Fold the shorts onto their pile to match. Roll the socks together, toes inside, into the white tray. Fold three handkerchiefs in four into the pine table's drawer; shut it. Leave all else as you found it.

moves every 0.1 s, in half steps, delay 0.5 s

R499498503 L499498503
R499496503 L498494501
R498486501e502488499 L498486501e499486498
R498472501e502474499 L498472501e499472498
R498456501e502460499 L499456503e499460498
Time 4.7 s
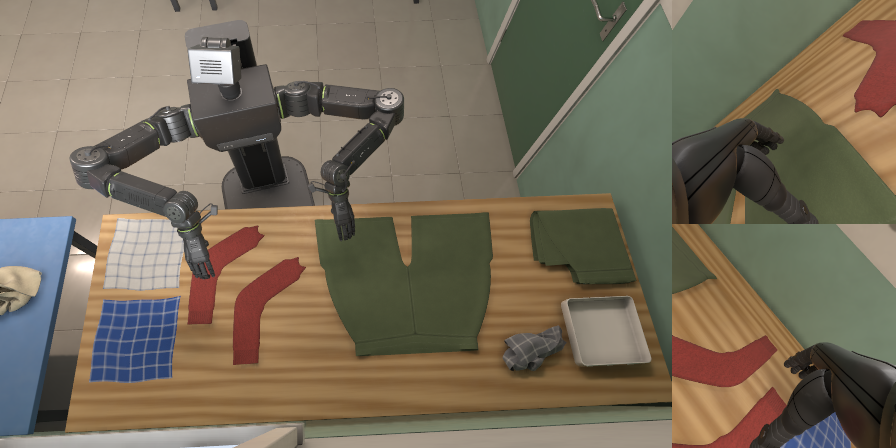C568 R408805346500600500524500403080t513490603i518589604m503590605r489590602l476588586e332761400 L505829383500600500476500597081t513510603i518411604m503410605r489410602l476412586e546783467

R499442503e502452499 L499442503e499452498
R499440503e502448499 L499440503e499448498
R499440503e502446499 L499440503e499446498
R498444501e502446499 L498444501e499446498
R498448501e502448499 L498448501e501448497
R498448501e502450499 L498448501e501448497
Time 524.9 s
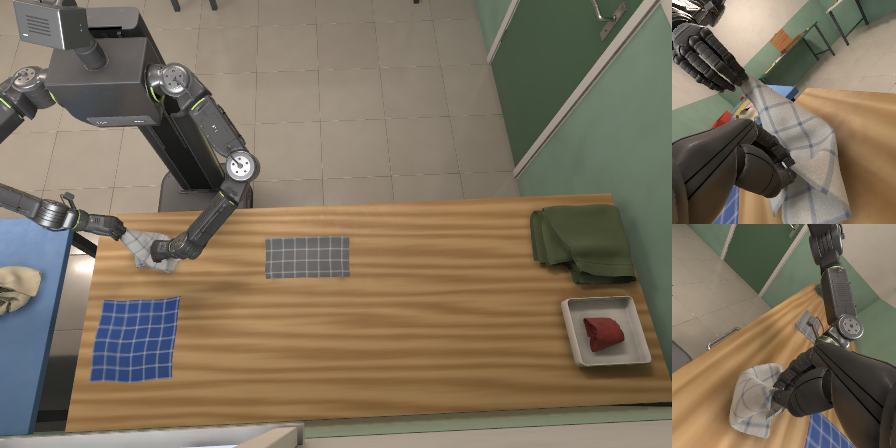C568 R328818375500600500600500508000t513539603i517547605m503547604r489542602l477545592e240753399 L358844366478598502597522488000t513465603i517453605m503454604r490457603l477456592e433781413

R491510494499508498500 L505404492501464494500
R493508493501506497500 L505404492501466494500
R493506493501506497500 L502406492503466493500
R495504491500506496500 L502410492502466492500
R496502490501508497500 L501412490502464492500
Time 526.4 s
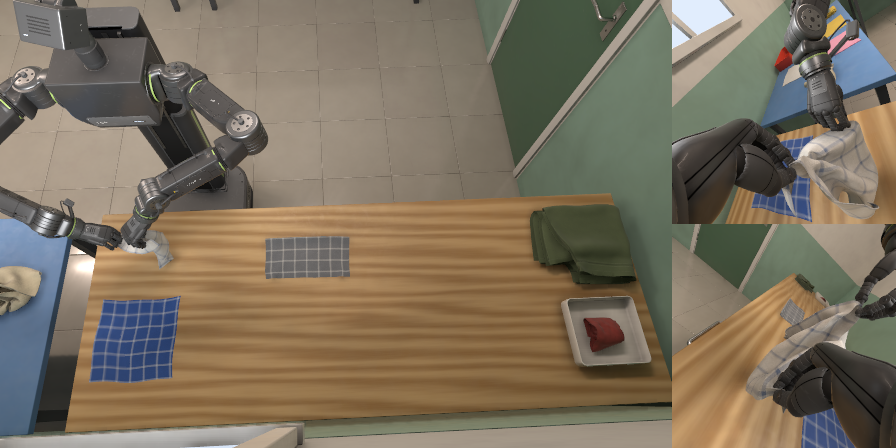C568 R326822369507600502600494492000t513539603i517548605m503547604r489542602l477545592e238757401 L360792360495600496579506561000t513464603i518453605m504454604r490458603l477457592e443742416

R504498495503504498500t501503499i500495499m500499500r500503500l500502500 L497478499502474496500
Rt500492501i500502500m500504501r500508500l500505500 L500488500501484497500
Rt500489502i500504500m500505501l500508500
Rt500489502i500504500m500505501r500507500
Rt500493501m500503500l500505500
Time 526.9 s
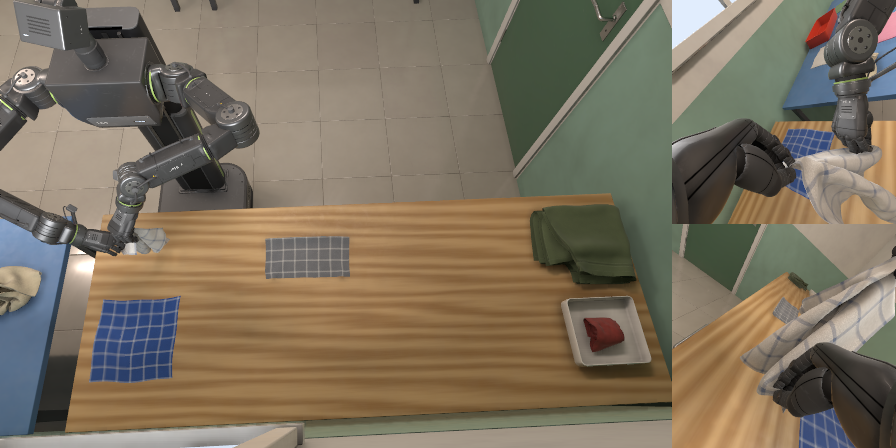C568 R329822365509599506599492488000t513539603i517548605m503547604r489542602l477545592e241759399 L359777357498600499557502582000t513464603i518453605m504456603r490458603l477457592e439732415

Rt500498500m500501500
hold
Rt500497500i500503500m500503500r500504500l500504500
R497500502
Rt500495500i500505500m500504500r500505500l500505500
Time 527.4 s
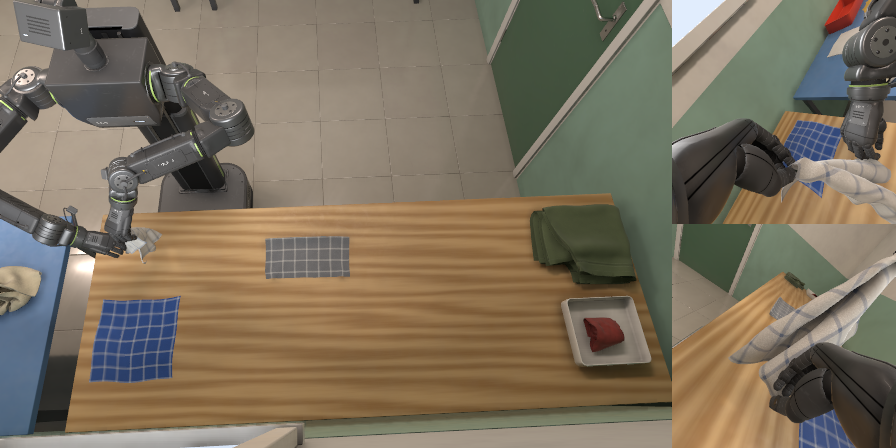C568 R330822364510599508599491486011t513528605i518551605m503552605r489550602l477552592e242759398 L359774356500600500547500588000t513463602i518453605m504456603r490458603l477457592e436729414

R495498503t500495500i500505500m500504500r500504500l500504500
R492498502502504499500m500504500r500504500l500504500
R488498503507510496500t500497500i500503500m500503500r500503500
R476498503513518490500t500498500
R459498506519526486500
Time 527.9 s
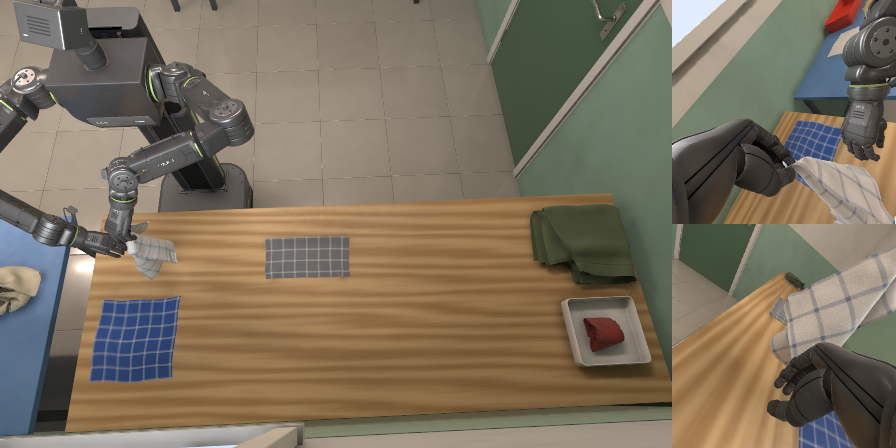C568 R330822364510599507599491486016t513525605i518554605m503554605r489554602l477556592e241759398 L359774356500600500547500588000t513463602i518453605m504456603r490458603l477457592e436729414

R441496511523530484500e448510541
R424494514526532484500
R413494519526532484500
R407494520526532484500
R407494520524530485500
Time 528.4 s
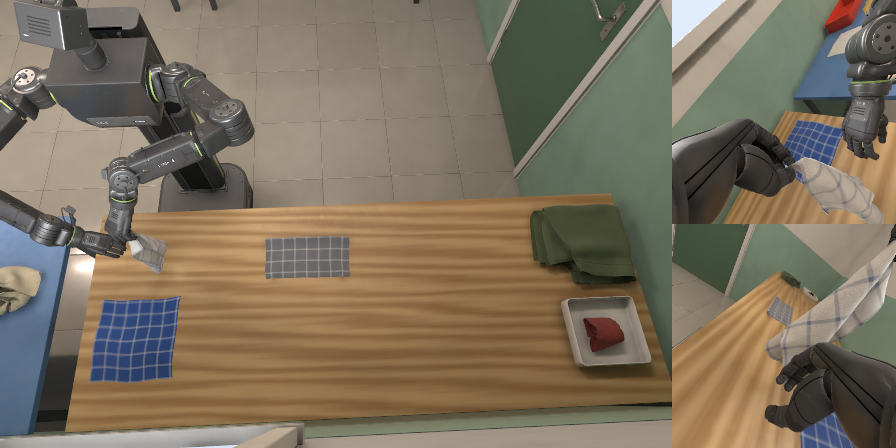C568 R327822364514598511597489479027t513520605i518559606m503559605r489560602l477561592e237761401 L359774356500600500547500588000t513463602i518453605m504456603r490458603l477457592e436729414

R410494518520526487500
R422494518519522488500
R436494514515518491500
R455496511510514494500
R475498506
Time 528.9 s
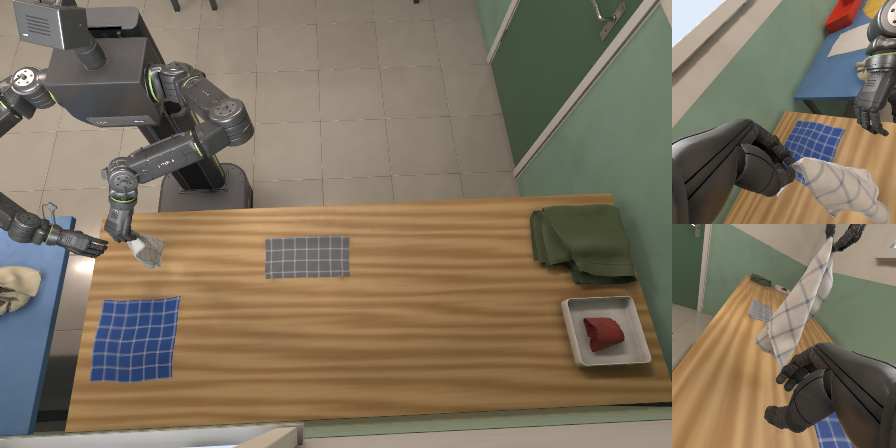C568 R313821367528593523589484457027t513519605i518559606m503559605r489560602l477561592e226762412 L359774356500600500547500588000t513463602i518453605m504456603r490458603l477457592e436729414

hold
hold
hold
hold
L500498504
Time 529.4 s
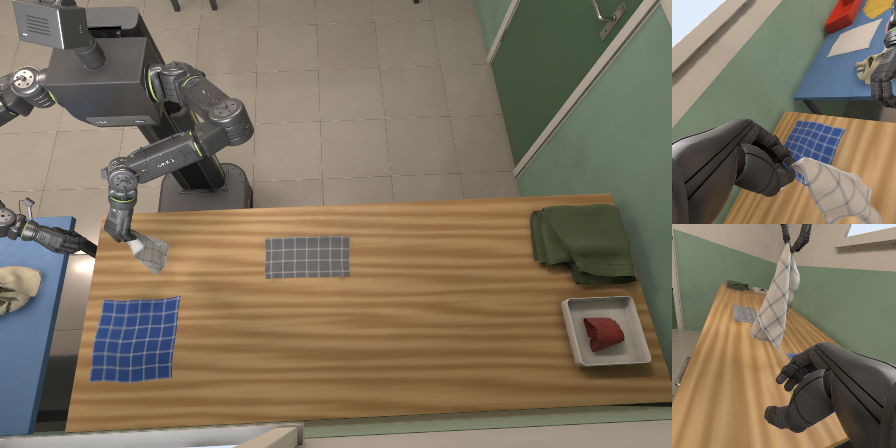C568 R297820370539587529579484441027t513519605i518559606m503559605r489560602l477561592e216763424 L359774356500600500547500588000t513463602i518453605m504456603r490458603l477457592e436729414

R502498503
R504498502
hold
hold
hold
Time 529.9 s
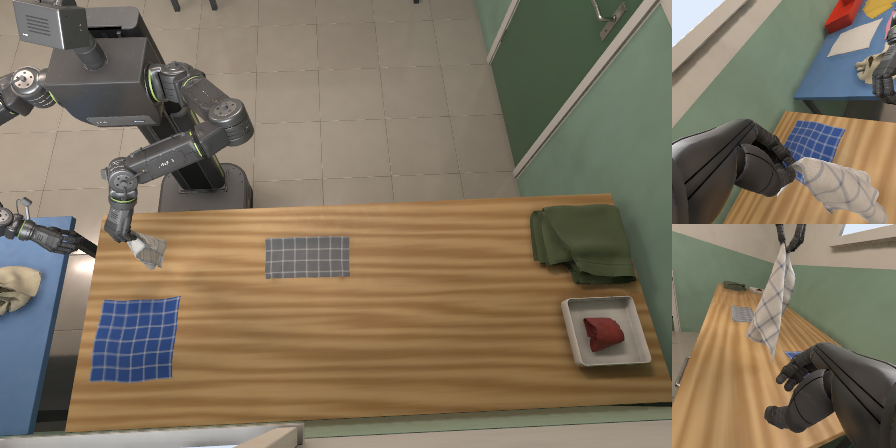C568 R296820370540587529578484440027t513519605i518559606m503559605r489560602l477561592e216763425 L359774356500600500547500588000t513463602i518453605m504456603r490458603l477457592e436729414

hold
hold
hold
hold
hold
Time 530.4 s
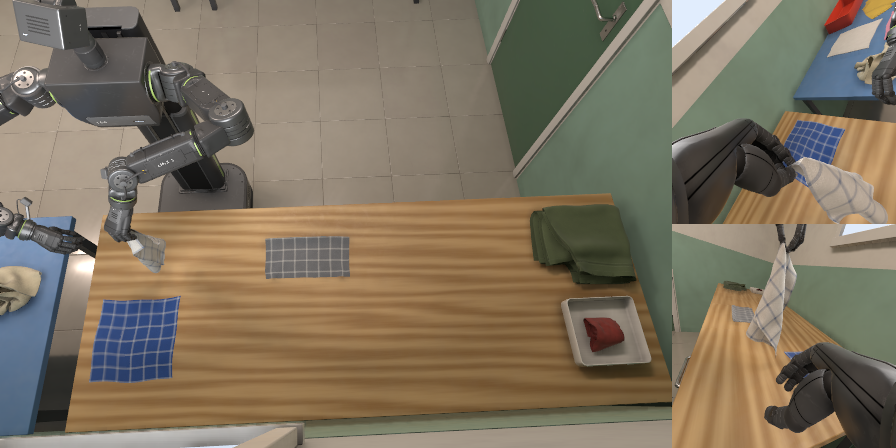C568 R296819370540587529578484440027t513519605i518559606m503559605r489560602l477561592e216763425 L359774357500600500547500588000t513463602i518453605m504456603r490458603l477457592e436729414

hold
hold
hold
hold
hold
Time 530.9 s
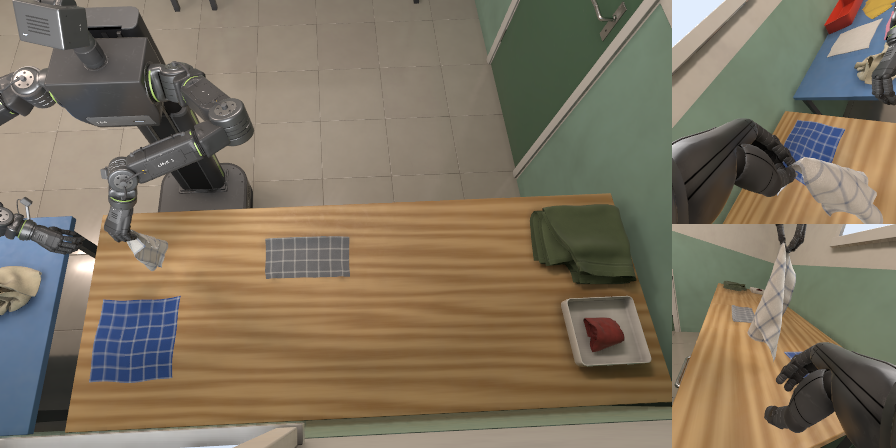C568 R296819370540587529578484440027t513519605i518559606m503559605r489560602l477561592e216763425 L359774357500600500547500588000t513463602i518453605m504456603r490458603l477457592e436729414

hold
hold
hold
hold
hold
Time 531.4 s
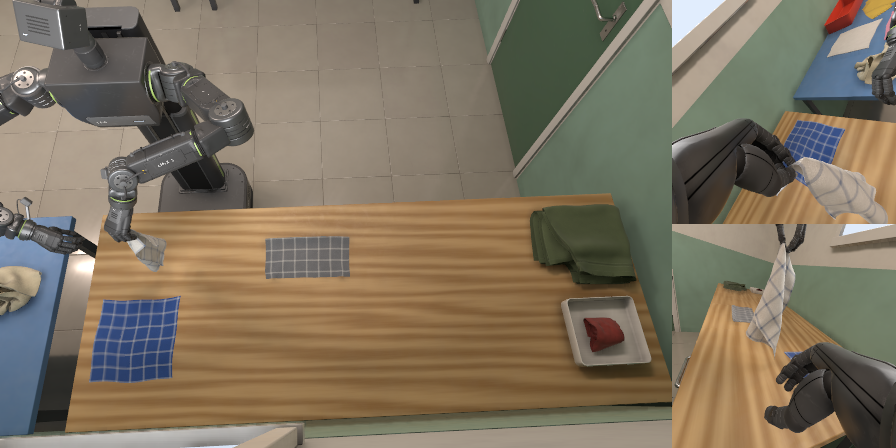C568 R296819370540587529578484440027t513519605i518559606m503559605r489560602l477561592e216763425 L359774357500600500547500588000t513463602i518453605m504456603r490458603l477457592e436729414

hold
hold
hold
hold
hold
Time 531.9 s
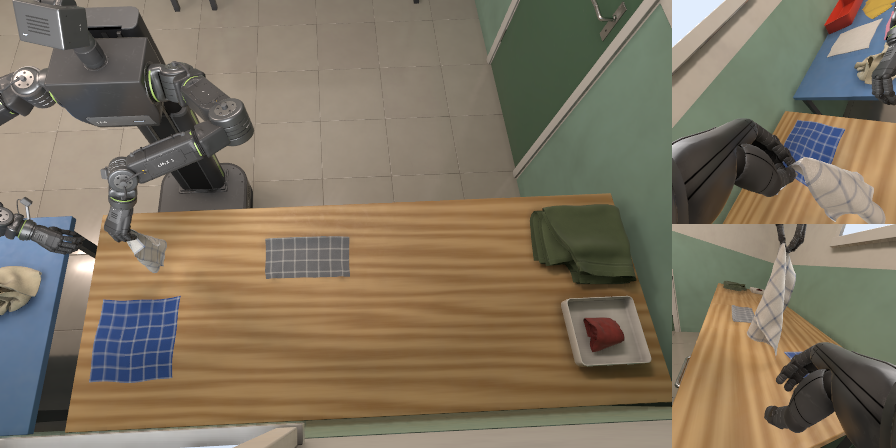C568 R296819370540587529578484440027t513519605i518559606m503559605r489560602l477561592e216763425 L359774357500600500547500588000t513463602i518453605m504456603r490458603l477457592e436729414

hold
hold
hold
hold
hold
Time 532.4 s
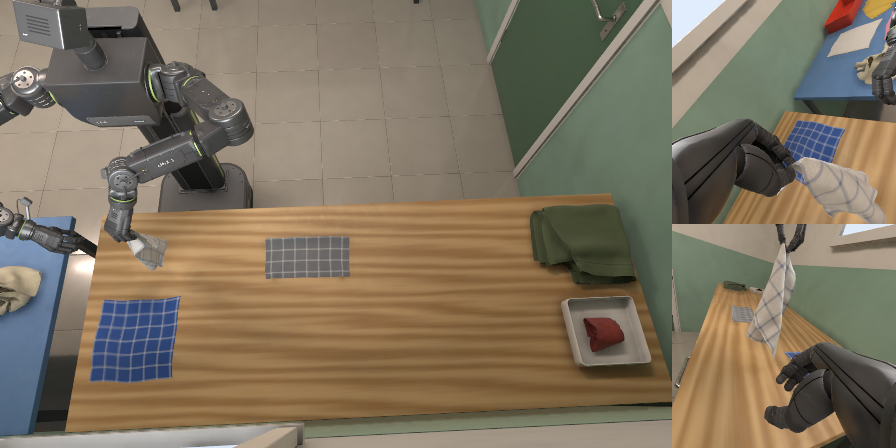C568 R296819370540587529578484440027t513519605i518559606m503559605r489560602l477561592e216763425 L359774357500600500547500588000t513463602i518453605m504456603r490458603l477457592e436729414

hold
hold
hold
R506500501502506496500 L501496502
R509500499504510491500 L501492502
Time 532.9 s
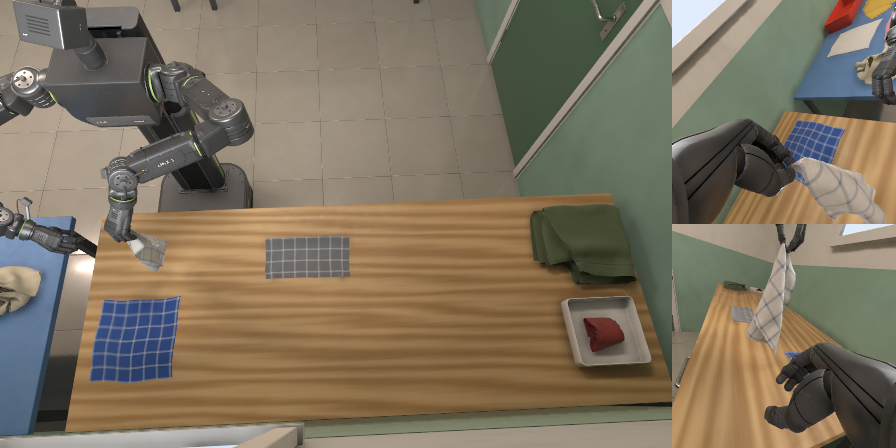C568 R296819370540587529578484440027t513519605i518559606m503559605r489560602l477561592e216763425 L359774357500600500547500588000t513463602i518453605m504456603r490458603l477457592e436729414

R515502498505516485500 L501488502
R517502497506520482500e499508503 L502486503
R520502495507522481500 L502484503
R521502496509524480500 L502482503
R523502495510526478500 L501482502
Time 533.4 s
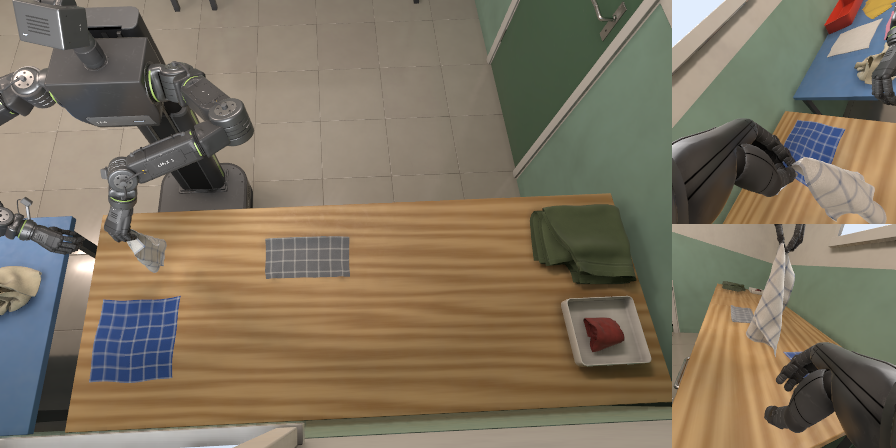C568 R297820370541586529577484438027t513519605i518559606m503559605r489560602l477561592e216763425 L359774356500600500547500588000t513463602i518453605m504456603r490458603l477457592e436729414

R526502496509530476500t500499500m500501500r500501500l500501500 L501482502
R526502493508532474500 L501480502
R529504494509532473500i500501500e502546518 L501478502
R529504494509532473500e505556520 L502478503
R530504496511534472500e510562520 L501478502
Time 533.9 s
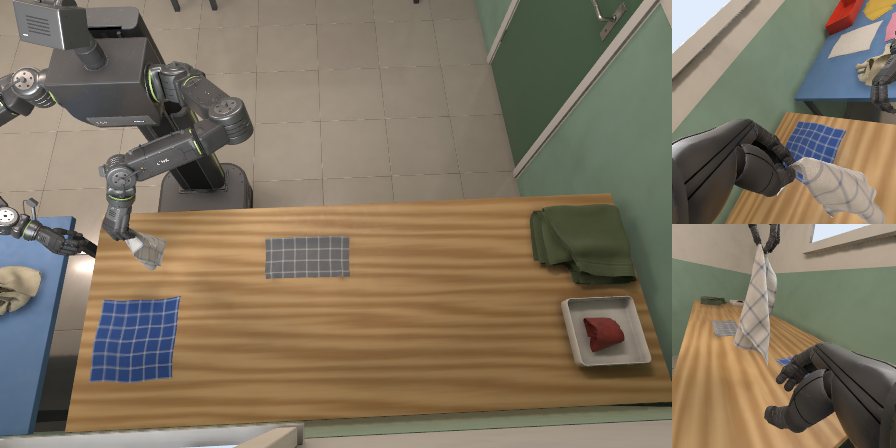C568 R301820368556579526565478427027t513519605i518559606m503559605r489560602l477561592e216765426 L359771357500600500547500588000t513463602i518453605m504456603r490458603l477457592e436728415

R532504494510534470500e510564524 L501478502
R532504494510536470500l500501500e516570526 L501476502
R531506493510536470500 L502476503
R532504494510536470500 L502476503
R534504493510536470500 L499476503
